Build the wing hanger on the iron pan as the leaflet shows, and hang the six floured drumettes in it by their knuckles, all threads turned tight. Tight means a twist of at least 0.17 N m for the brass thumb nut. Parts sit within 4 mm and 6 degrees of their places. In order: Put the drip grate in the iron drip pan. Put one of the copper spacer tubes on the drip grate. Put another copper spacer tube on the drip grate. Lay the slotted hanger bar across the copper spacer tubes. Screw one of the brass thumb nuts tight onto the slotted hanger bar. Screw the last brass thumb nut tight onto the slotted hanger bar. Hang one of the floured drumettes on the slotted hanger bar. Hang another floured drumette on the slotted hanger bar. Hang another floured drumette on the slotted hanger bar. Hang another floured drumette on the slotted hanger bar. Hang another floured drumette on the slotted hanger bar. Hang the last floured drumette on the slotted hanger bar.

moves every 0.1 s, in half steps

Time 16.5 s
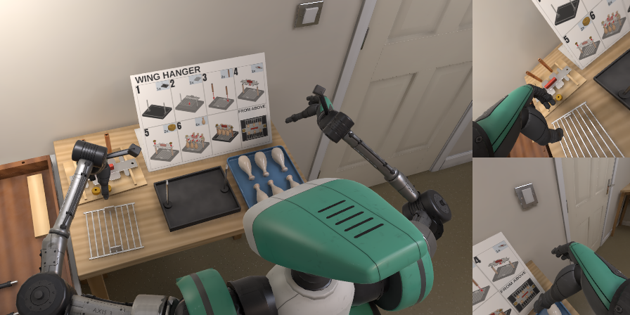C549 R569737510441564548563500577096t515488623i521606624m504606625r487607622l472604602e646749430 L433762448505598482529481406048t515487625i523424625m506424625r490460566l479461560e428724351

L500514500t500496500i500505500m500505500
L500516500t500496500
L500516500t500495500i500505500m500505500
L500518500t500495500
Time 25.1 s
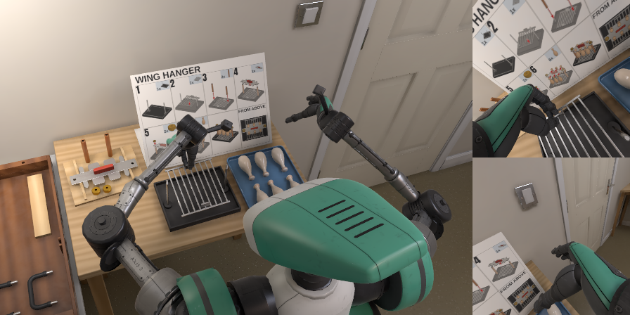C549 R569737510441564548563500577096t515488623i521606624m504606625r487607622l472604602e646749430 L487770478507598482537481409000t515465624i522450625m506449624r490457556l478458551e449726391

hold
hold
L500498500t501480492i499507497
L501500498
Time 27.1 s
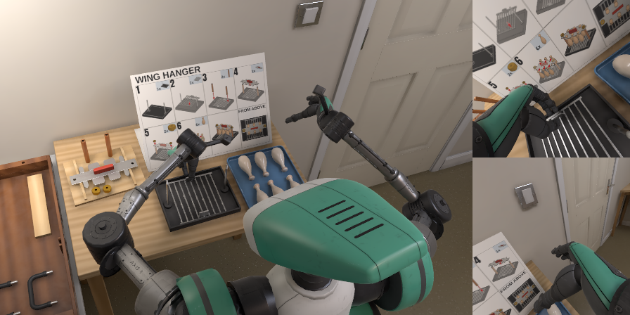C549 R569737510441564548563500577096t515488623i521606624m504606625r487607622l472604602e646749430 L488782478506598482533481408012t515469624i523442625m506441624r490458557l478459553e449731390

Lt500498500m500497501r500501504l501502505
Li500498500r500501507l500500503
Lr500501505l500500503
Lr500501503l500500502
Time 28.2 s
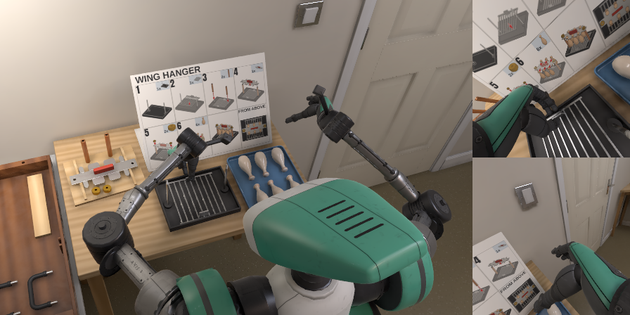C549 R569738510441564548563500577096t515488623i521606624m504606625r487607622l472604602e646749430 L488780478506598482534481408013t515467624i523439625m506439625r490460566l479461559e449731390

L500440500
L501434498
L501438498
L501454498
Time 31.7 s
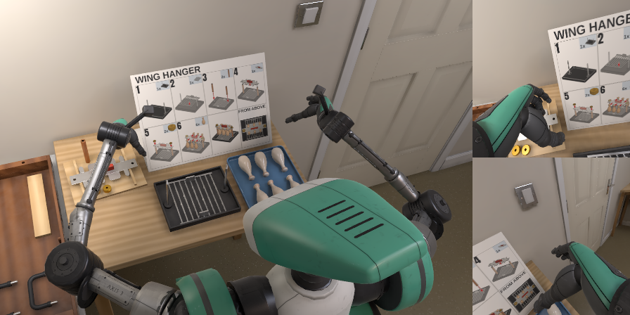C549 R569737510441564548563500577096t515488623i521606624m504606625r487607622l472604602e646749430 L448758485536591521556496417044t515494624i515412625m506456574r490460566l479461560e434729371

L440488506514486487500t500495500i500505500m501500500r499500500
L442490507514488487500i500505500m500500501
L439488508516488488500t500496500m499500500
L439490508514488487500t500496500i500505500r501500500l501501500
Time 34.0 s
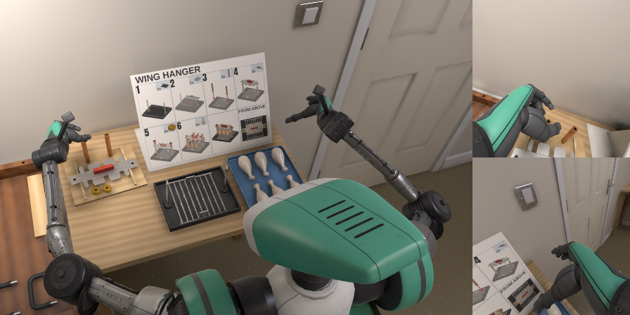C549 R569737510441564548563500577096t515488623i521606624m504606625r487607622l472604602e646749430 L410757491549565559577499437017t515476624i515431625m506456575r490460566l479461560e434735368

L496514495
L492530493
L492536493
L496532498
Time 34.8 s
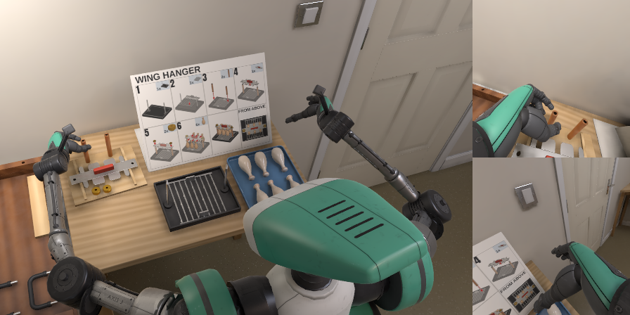C549 R569737510441564548563500577096t515488623i521606624m504606625r487607622l472604602e646749430 L408767490549565559577499436017t515476624i515431625m506456575r490460566l479461560e435739368

hold
hold
hold
Lt500495500i500504500
L500500500
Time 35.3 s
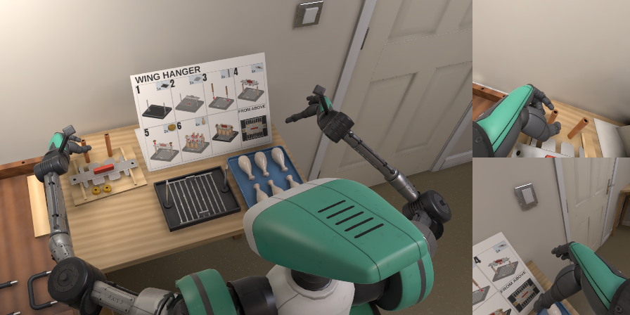C549 R569737510441564548563500577096t515488623i521606624m504606625r487607622l472604602e646749430 L408768490549565559577499437014t515474624i515433625m506457575r490460566l479461560e435739368

Lt500495500i500504500
Lt500496500i500505500
Lt500496500
Lt500496500i500505500
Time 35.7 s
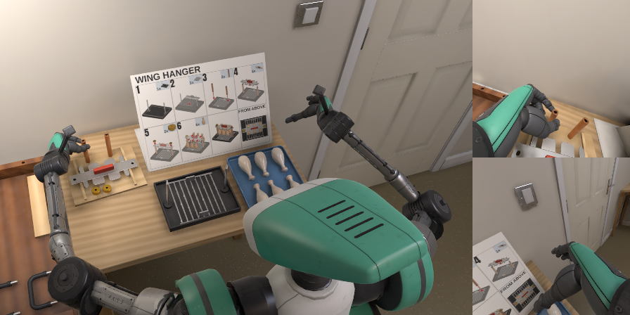C549 R569737510441564548563500577096t515488623i521606624m504606625r487607622l472604602e646749430 L408768490549565559577499437006t515468624i516438625m506457575r490460566l479461560e435739368

Lt500496500i500505500
Lt499496500i500505500
Lt500496500i501506500
Lt500497499i500504499m500500499l500500499
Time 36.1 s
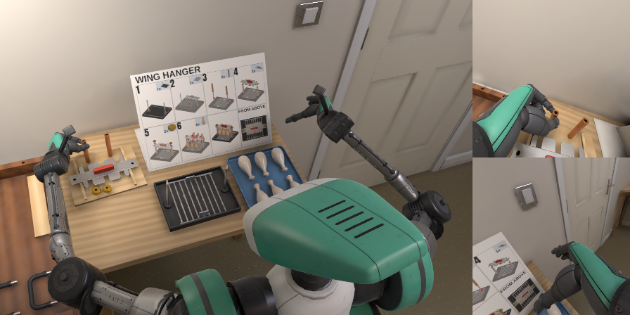C549 R569737510441564548563500577096t515488623i521606624m504606625r487607622l472604602e646749430 L408768490549564559577499437002t515466625i516441626m506457575r490460566l479461560e435739368

Lt501493497i501508497m500500497r500500498l500500498
Lt501488496i502511495r500500497l501500497
Lm500500497r500500497
Lt501488496i502511496m500500497r500500497l501499497
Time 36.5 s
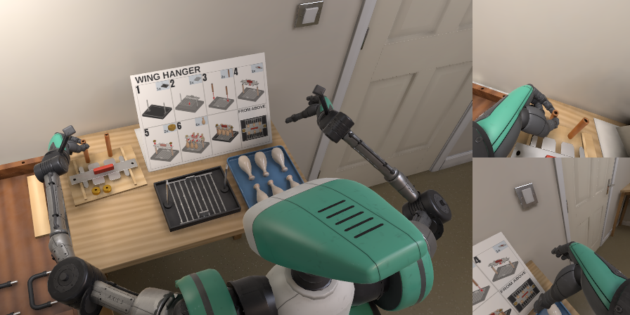C549 R569737510441564548563500577096t515488623i521606624m504606625r487607622l472604602e646749430 L408768490549565559577499437001t515466624i516443625m506456571r490460563l479461557e435739368

Lm500500497r500500497
Lm500500497r500500497l500500498
Lm500500497r500500497l500500498
hold
Lt502489497m500500497r500499497l500499498
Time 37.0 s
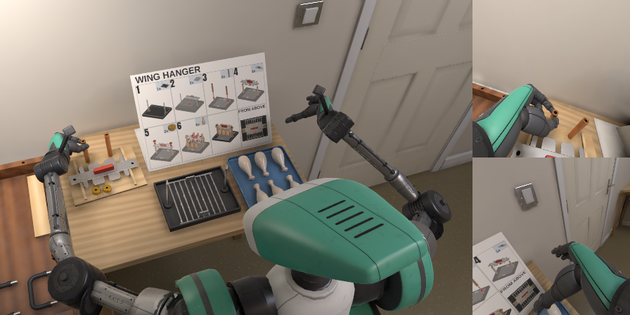C549 R569737510441564548563500577096t515488623i521606624m504606625r487607622l472604602e646749430 L408768490549565559577499437001t515465624i516442625m506456567r490460559l479460554e435739368

hold
Lm500500497l500499498
Lm500500497r499499499
hold
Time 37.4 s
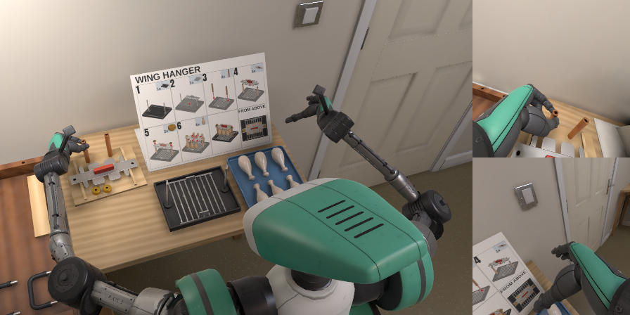C549 R569737510441564548563500577096t515488623i521606624m504606625r487607622l472604602e646749430 L408768490549565559577499437001t515465624i516442625m506456563r490459557l478459552e435739368

L501496498
Lm500499499r500499499
hold
hold
L498478499
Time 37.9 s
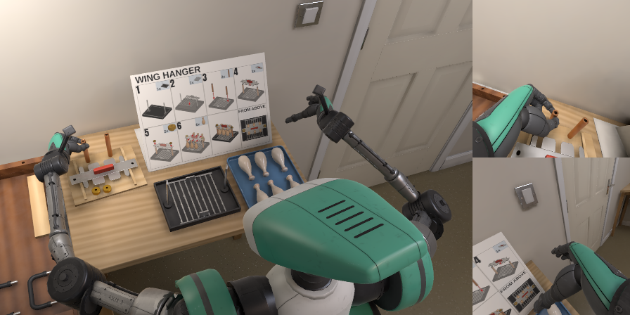C549 R569737510441564548563500577096t515488623i521606624m504606625r487607622l472604602e646749430 L408768490549565559577499437002t515465624i516442625m506455562r490458556l478459551e435739367

L505456496
L525440484502502501500
L553444469502506501500
L577446455500510500500
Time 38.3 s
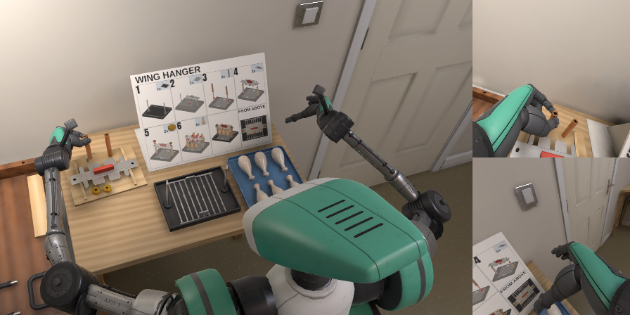C549 R569738510441564548563500577096t515488623i521606624m504606625r487607622l472604602e646749430 L413759488549564559576500435002t515465624i516442625m506455562r490458556l478459551e432736362

L589448448500512500500e475476432
L596450445500512500500
L598452444500512500500
L598452444498512499500
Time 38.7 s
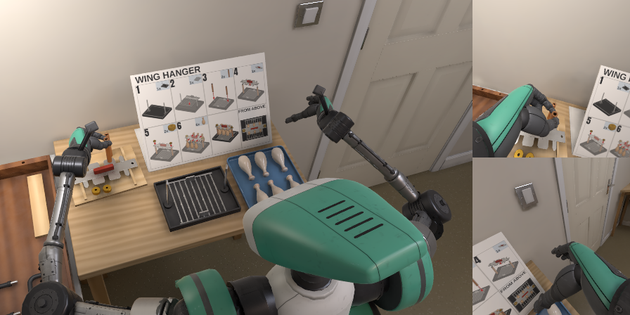C549 R569737510441564548563500577096t515488623i521606624m504606625r487607622l472604602e646749430 L432749477553564555572501430002t515465624i516442625m506455562r490458556l478459551e428732349

L596452445498512499500
L596452445500514500500
L597452446500514500500
L597450446500512500500
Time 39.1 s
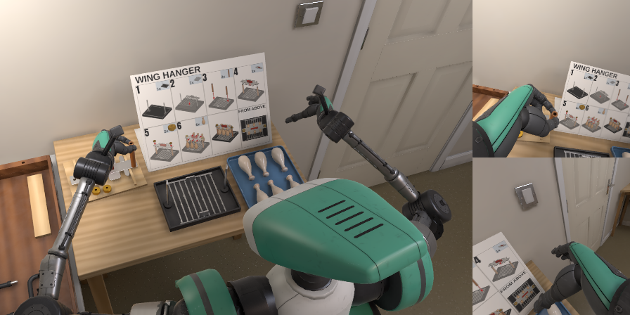C549 R569737510441564548563500577096t515488623i521606624m504606625r487607622l472604602e646749430 L451739466557565550566501425002t515465624i516442625m506455562r490458556l478459551e427728341

L597450446498512499500
L595454446498512499500
L588462450501512498500
L563492463501510498500
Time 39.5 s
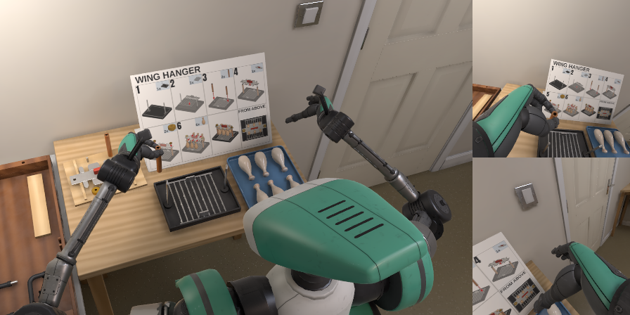C549 R569737510441564548563500577096t515488623i521606624m504606625r487607622l472604602e646749430 L470731455561565546560500420002t515465624i516442625m506455562r490458556l478459551e427725337

L535516480
L513522493
hold
L500500500
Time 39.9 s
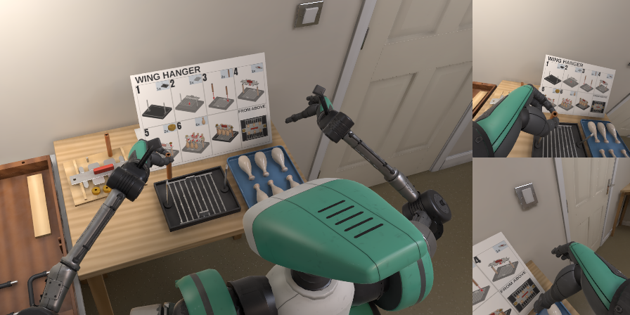C549 R569738510441564548563500577096t515488623i521606624m504606625r487607622l472604602e646749430 L475733453562564545558500419002t515465624i516442625m506455562r490458556l478459551e427725335

hold
hold
L493506501
L487514502
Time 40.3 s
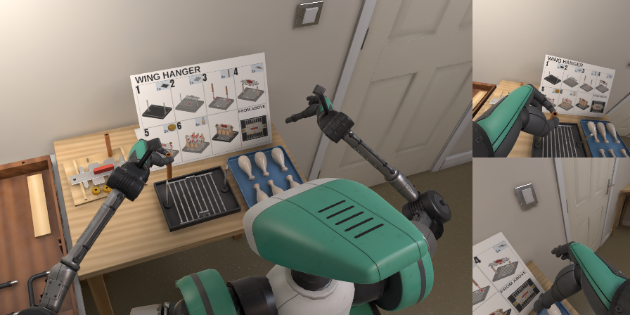C549 R569737510441564548563500577096t515488623i521606624m504606625r487607622l472604602e646749430 L475734453562564545558500419002t515465624i516442625m506455562r490458556l478459551e427725335

L490516501
L497510501t503488496r500499499
L500506500
L500506500
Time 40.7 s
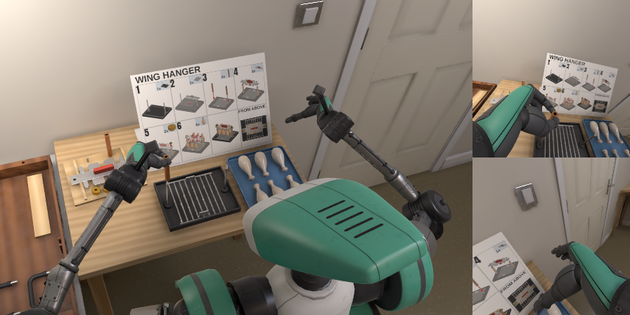C549 R569737510441564548563500577096t515488623i521606624m504606625r487607622l472604602e646749430 L473736453562564545558500419002t516465624i516442625m506455562r490457556l478459551e427725334

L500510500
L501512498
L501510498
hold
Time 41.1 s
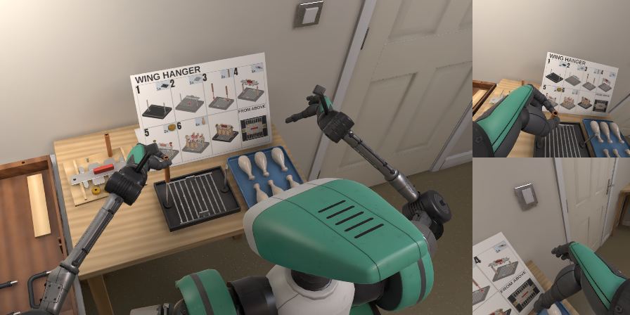C549 R569737510441564549563500577096t515488623i521606624m504606625r487607622l472604602e646749430 L473738453562564545558500419001t518465624i516442625m506455562r490457556l478459551e427726334

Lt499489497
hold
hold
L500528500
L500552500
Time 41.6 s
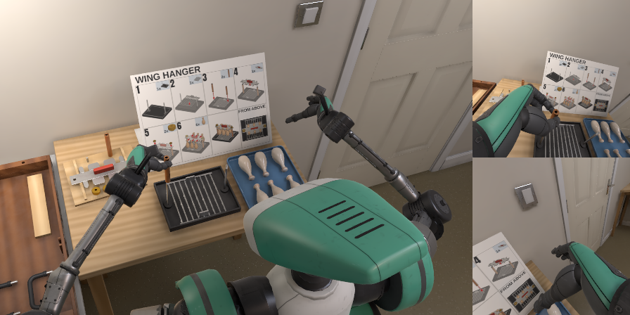C549 R569737510441564549563500577096t515488623i521606624m504606625r487607622l472604602e646749430 L473740453562564545558500419001t518465624i516442625m506455562r490457556l478459551e427726333

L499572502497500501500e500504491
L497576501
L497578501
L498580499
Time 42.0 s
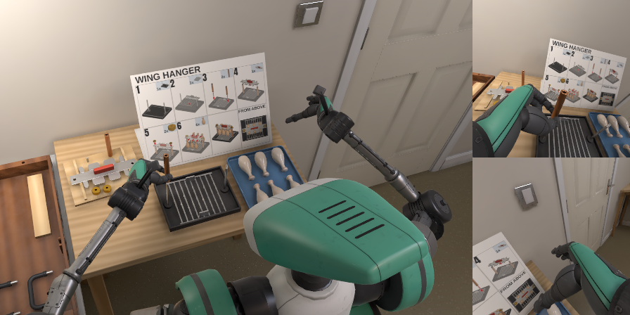C549 R569737510441564549563500577096t515488623i521606624m504606625r487607622l472604602e646749430 L473754453562564544558500419002t518465624i516443625m506455562r490457556l478459551e427727332

L500570500t497489496
L497560501
L499542502
L500530500t500491497i501508497
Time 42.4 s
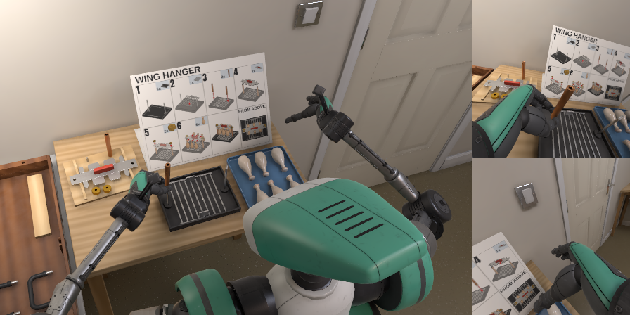C549 R569737510441564548563500577096t515488623i521606624m504606625r487607622l472604602e646749430 L473765453562564544558500419002t515465624i516443625m506455562r490457556l478459551e427730332

Lt501497499i500503499
L500504500t502500500i500499500
Lt501501500i500499500
Lt501502500i500498500
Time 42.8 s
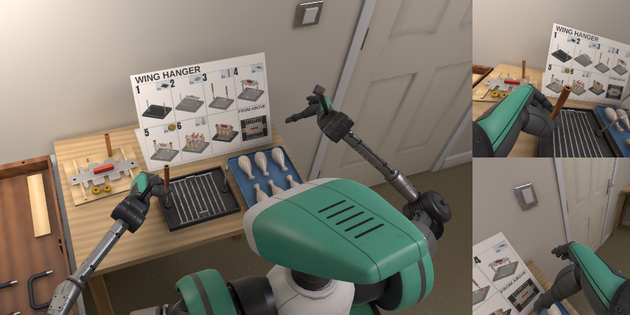C549 R569737510441564548563500577096t515488623i521606624m504606625r487607622l472604602e646749430 L473766453562564544558500419004t516467624i516441625m506455562r490457556l478459551e427730332

Lt501502500i500498500
Lt500505500i499494500m500500502r500501501l500501501
Lt499506500i499493500r500501502l500501504
Lt499504500m500501507r500501505l500501503
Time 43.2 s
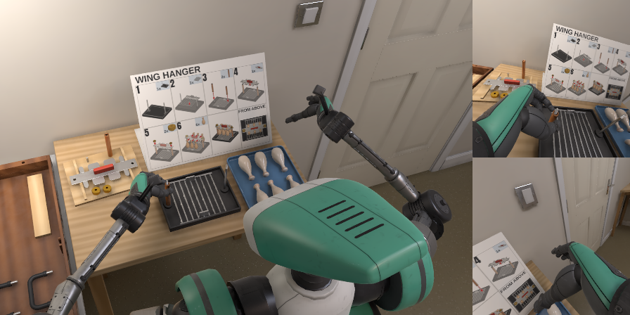C549 R569737510441564548563500577096t515488623i521606624m504606625r487607622l472604602e646749430 L473766453562565544558500419013t516473624i515435625m506455564r490458557l478460553e427730332

Lm500503506r500501504l501501506
Lm500501507r500501506
Lm500499504r500501505l501501504
Lm500499504r500501504l500500502
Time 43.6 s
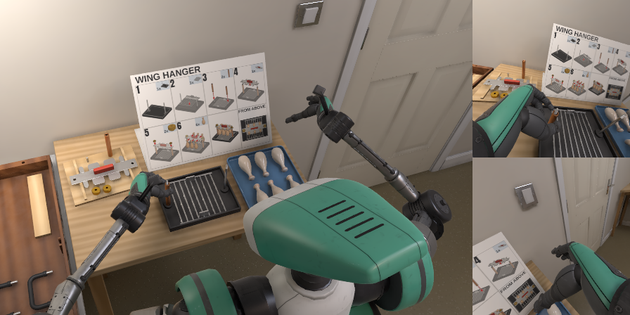C549 R569737510441564548563500577096t515488623i521606624m504606625r487607622l472604602e646749430 L473766453562565544558500419014t515474624i515433625m506456572r490460564l479461559e427730332

Lr500500502l500500501
hold
Lm500500501r500500501
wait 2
L501476498
L498452499
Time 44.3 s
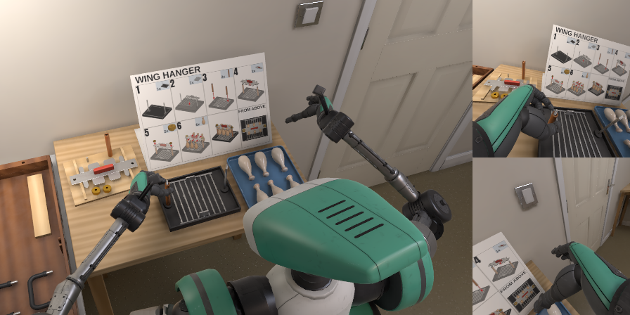C549 R569737510441564548563500577096t515488623i521606624m504606625r487607622l472604602e646749430 L473763453562564544558500419014t515474624i515433625m506457574r490460566l479461559e427730332

L484432500500498500500
L465428502500496500500t500501500
L436436509500492500500
L414452520500490500500i500499500
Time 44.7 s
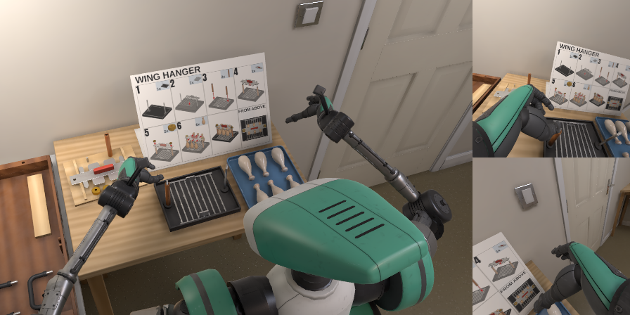C549 R569737510441564549563500577096t515488623i521606624m504606625r487607622l472604602e646749430 L464750454560565547561500421015t515474624i515433625m506457574r490460566l479461559e427726331

L407472541500488500500
L413484560500488500500
L424498577500488500500e500520564
L431504586500488500500t500501500
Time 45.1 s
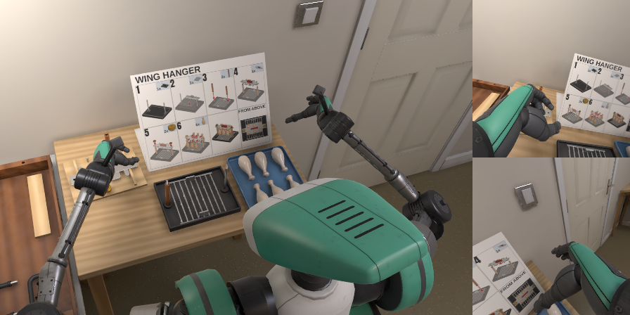C549 R569737510441564549564500577096t515488623i521606624m504606625r487607622l472604602e646749430 L447748467557565551567499426015t515474624i515432625m506457574r490460566l479461559e427728338

L434508589502486501500
L435510588502486501500
L435510588500486500500
L436512588500486500500i500499500
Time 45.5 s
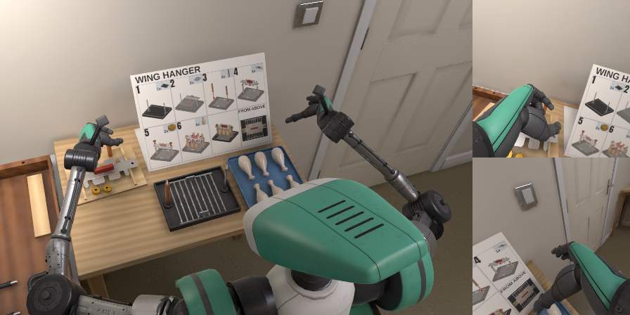C549 R569737510441564549564500577096t515488623i521606624m504606625r487607622l472604602e646749430 L433750485553564555573499432016t515475624i515432625m506456574r490460566l479461559e429733355

L441520584500488500500
L449530573502490501500
L468538546502492501500
L484540521
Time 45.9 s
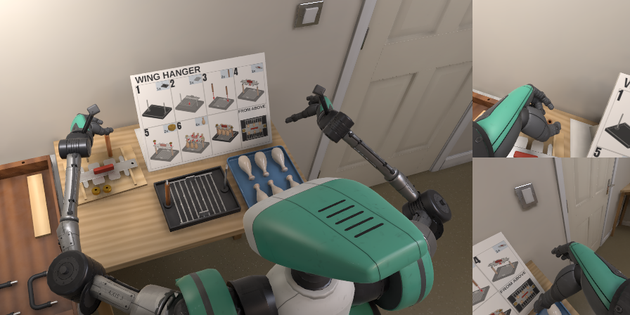C549 R569738510441564548563500577096t515488623i521606624m504606625r487607622l472604602e646749430 L425756497550564558577499436017t515475624i515431626m506456574r490460566l479461559e435735370

L495526504
hold
hold
L500502500
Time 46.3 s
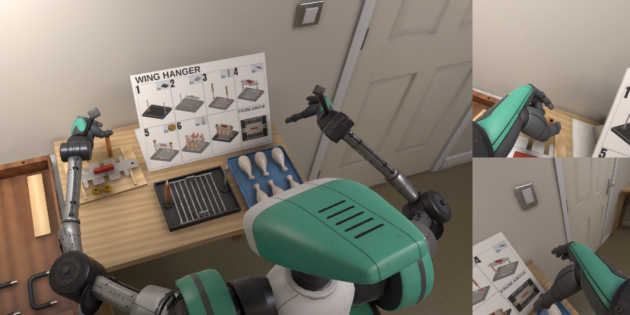C549 R569737510441564548563500577096t515488623i521606624m504606625r487607622l472604602e646749430 L424758497549564559577500436017t515475624i515431626m506456574r490460566l479461559e436737370

hold
hold
hold
L500514500e500498500
L499532502e501502498
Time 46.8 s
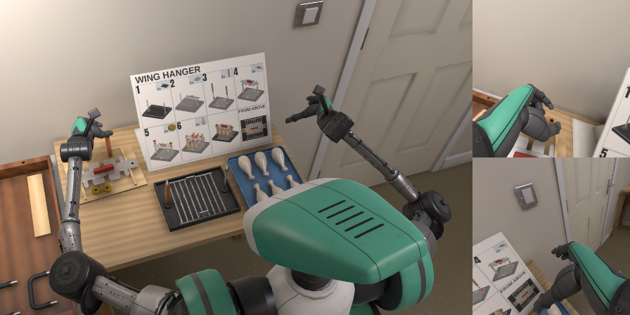C549 R569737510441564548563500577096t515488623i521606624m504606625r487607622l472604602e646749430 L424759497549564559577500436017t515475624i515431626m506456574r490460566l479461559e436737370

L499542502e502510501
L500540500
L500530500
L500518500
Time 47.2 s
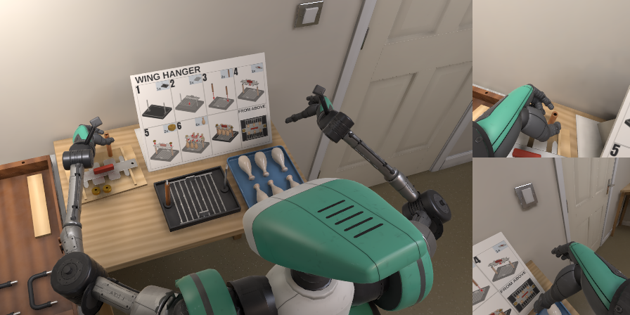C549 R569738510441564548563500577096t515488623i521606624m504606625r487607622l472604602e646749430 L424767498549564559577500436017t515475624i515431626m506456574r490460566l479461559e436739370

L501510498
hold
hold
Lt500497500i500503500
Lt500495500i500505500
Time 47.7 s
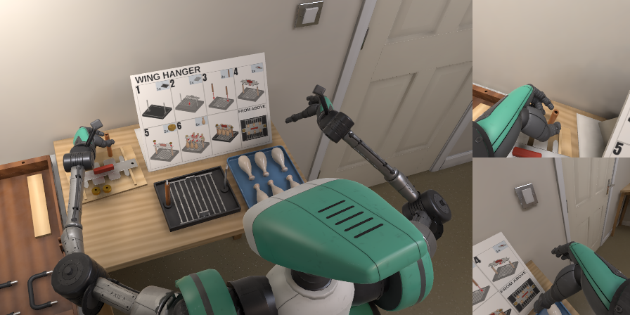C549 R569737510441564548563500577096t515488623i521606624m504606625r487607622l472604602e646749430 L424768498549564559577500436016t515475624i515431626m506456574r490460566l479461559e436739370

Li500505500
Lt500496500i500506500
Lt500496500i500506500
Lt500496500i501506500
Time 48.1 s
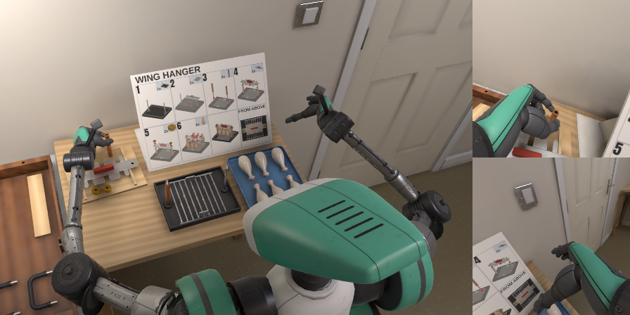C549 R569737510441564548563500577096t515488623i521606624m504606625r487607622l472604602e646749430 L424768498549564559577500436007t515469624i515438626m506456574r490460566l479461559e436739370

Lt500496500i501506500
Lt500496500i501506500
Lt500499499i500503499
Lt500495498i501506497m500500499r500500499l500500499
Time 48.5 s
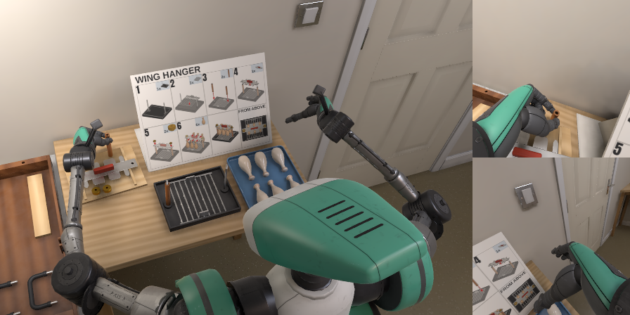C549 R569737510441564548563500577096t515488623i521606624m504606625r487607622l472604602e646749430 L424768498549564559577500436003t515467625i516442626m506456574r490460566l479461559e436739370

L500500500t501490497i502510496m500500497r500500497l500500497
Lt501488496i502510496l501500497
Lm500500497r500500497
Lt501489497i501510497m500500497r500500497l501499498
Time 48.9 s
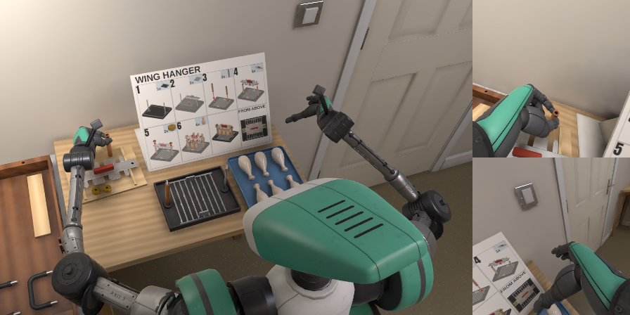C549 R569737510441564548563500577096t515488623i521606624m504606625r487607622l472604602e646749430 L424768498549564559577500436001t515466624i517443625m506456571r490460563l479461556e436739370

Li501511496m500500497l500500498
Lm500500497r500500497l500500498
Lm500500497r500500497l500500498
hold
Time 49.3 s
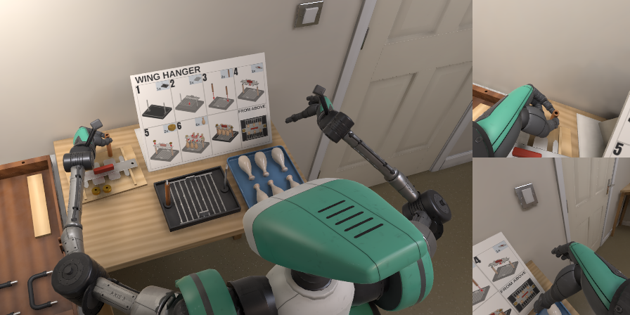C549 R569737510441564548563500577096t515488623i521606624m504606625r487607622l472604602e646749430 L424768498549564559577500436001t515466624i516443625m506456567r491460559l479460554e436739370

Lm500500497r500499498l500499498
hold
hold
L500478500m500499498r499499499l500499499
L505456496
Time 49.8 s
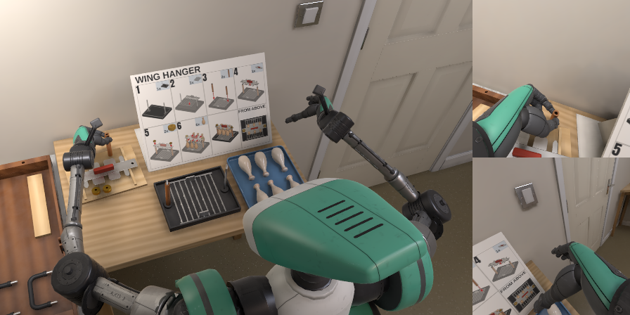C549 R569738510441564548563500577096t515488623i521606624m504606625r487607622l472604602e646749430 L424766498549564559577500436002t515466624i516443625m507455564r490459557l478459552e436739370

L524442481500504500500
L549446463499510502500i502510497r500499499
L572450446499514502500
L586454437500516500500
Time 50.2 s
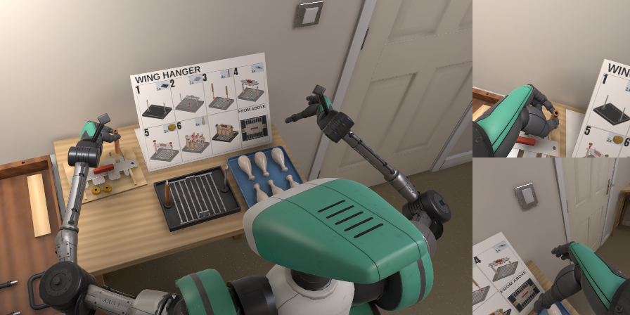C549 R569737510441564548563500577096t515488623i521606624m504606625r487607622l472604602e646749430 L435756490552565556573500432002t515466624i517443626m507455563r490458556l478458551e433736363

L591456433500518500500
L593458432500518500500e482480445
L593456432500518500500e485476449
L594456435501518498500
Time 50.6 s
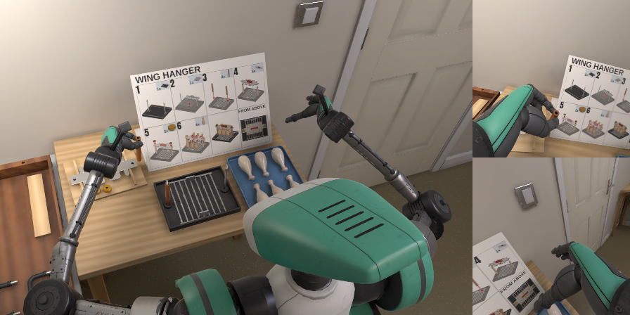C549 R569737510441564548563500577096t515488623i521606624m504606625r487607622l472604602e646749430 L453747476558565550565501424002t515466624i517443626m507455563r490458556l478458551e429732352

L595456438499520497500
L598458441498520499500
L603460451500520500500
L609460466500520500500t503489497i501511496r500499499
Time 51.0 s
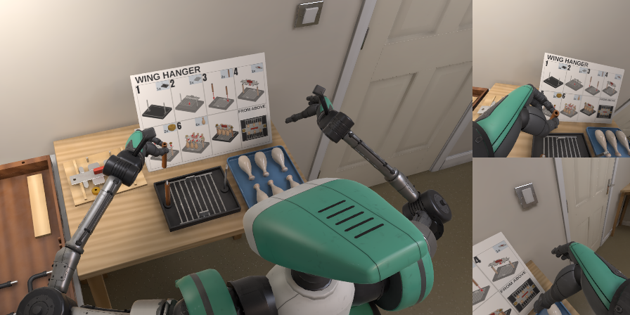C549 R569737510441564548563500577096t515488623i521606624m504606625r487607622l472604602e646749430 L473739465564565542555501417002t515466624i517443626m507455563r490458556l478458551e428730346

L615462485500520500500
L617464502498520499500e512500563
L618468513498518499500e517500577
L617470520500518500500e526500587
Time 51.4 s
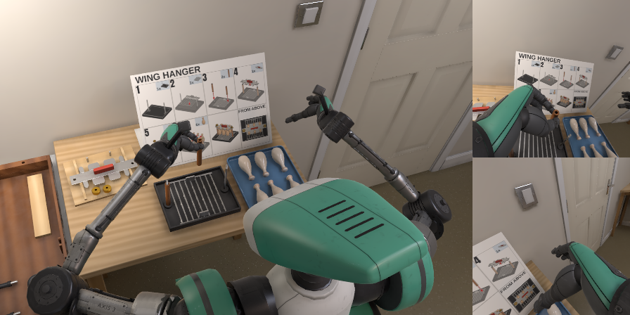C549 R569737510441564549564500577096t515488623i521606624m504606625r487607622l472604602e646749430 L497732466569565533544500410002t516466624i516443626m507455563r490457556l478458551e430730358

L613474522500516500500e532502588
L602480521500516500500e534500580
L572504514e525506550
L539524507501506498500
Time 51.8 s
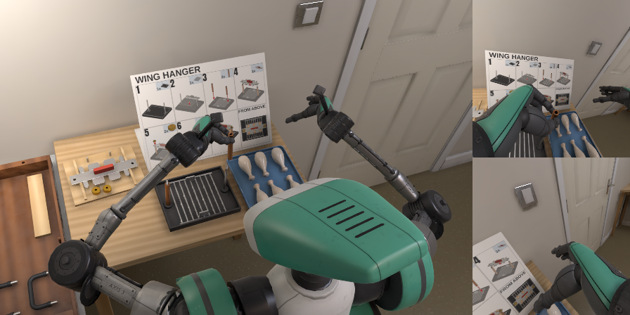C549 R569738510441564548563500577096t515488623i521606624m504606625r487607622l472604602e646749430 L515731469571565527536500407002t516466624i516443626m507455563r490457556l478458551e436730373

L513522500
hold
L498500499
hold
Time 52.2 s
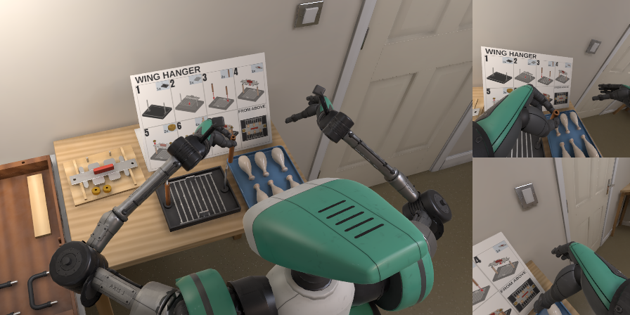C549 R569737510441564548563500577096t515488623i521606624m504606625r487607622l472604602e646749429 L516733469572564527535500406002t516466624i516443626m507455563r490457556l478458551e436732373

L500500500
Lt500489496
hold
hold
